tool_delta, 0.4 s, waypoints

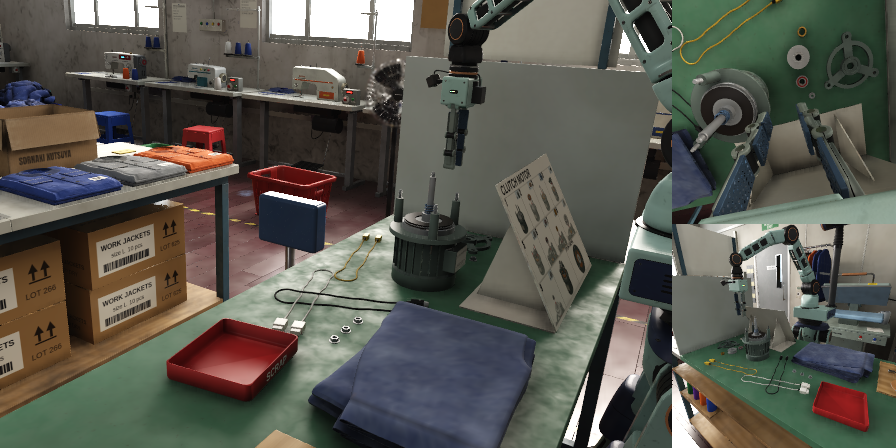R 284 259 1339, 0 100 1, 53 -1 85, 36. Base. Camera 520, 1 31 95, 100 -5 0

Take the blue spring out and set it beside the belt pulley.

R500404463501499500500 B500500500
